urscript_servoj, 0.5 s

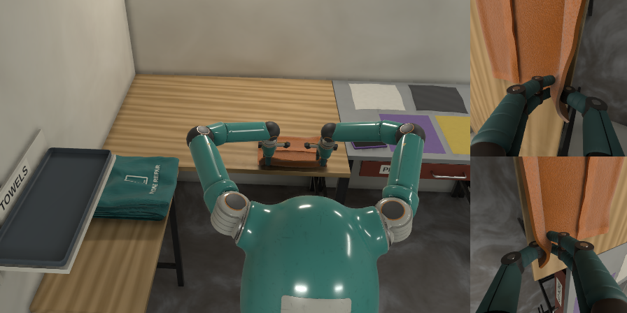R joints 127 51 -106 91 82 -56 72, 643 -104 850, 42 1 -91, 91 1 42, 0, tips 0 -7 146, 12 5 147, -12 5 148. L joints 117 54 -92 92 74 -65 71, 646 117 847, 43 0 -90, -90 -1 -43, 0, tips 0 15 143, 12 2 145, -12 2 145. Torso joints 384. Base. Camera -860 172 2074, 77 4 -63, 6 -100 0
servoj([2.2181, 0.8906, -1.8496, 1.5904, 1.4279, -0.9837, 1.2551]) # right
rq_move(255) # right
set_thumb([0.000, -0.007, 0.146]) # right
set_index([0.012, 0.005, 0.147]) # right
set_middle([-0.012, 0.005, 0.148]) # right
servoj([2.0403, 0.9371, -1.6001, 1.6039, 1.2841, -1.1364, 1.2419]) # left
rq_move(255) # left
set_thumb([0.000, 0.015, 0.143]) # left
set_index([0.012, 0.002, 0.145]) # left
set_middle([-0.012, 0.002, 0.145]) # left
set_torso([0.384])
set_base([0.000, 0.000, 0.0000])

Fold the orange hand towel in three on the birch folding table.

servoj([2.1788, 0.7960, -1.7670, 1.2895, 1.7269, -1.1491, 0.9228]) # right
rq_move(254) # right
set_thumb([0.000, 0.021, 0.129]) # right
set_index([0.012, -0.016, 0.136]) # right
set_middle([-0.012, -0.017, 0.135]) # right
servoj([2.0452, 0.8412, -1.5437, 1.3208, 1.5491, -1.2608, 0.9701]) # left
set_thumb([0.000, -0.004, 0.134]) # left
set_index([0.012, 0.017, 0.136]) # left
set_middle([-0.012, 0.018, 0.136]) # left
set_torso([0.386])
